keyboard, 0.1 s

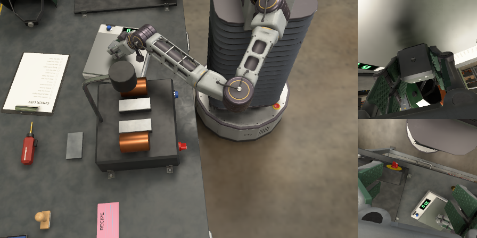R 31 859 1255, 0 100 0, 8 0 -100, 112. L -300 1156 947, -60 71 37, -51 1 -86, 50. Camera 2134, -3 89 46, 100 4 0

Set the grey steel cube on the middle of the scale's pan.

L> r3 k2 e1 l1 x10
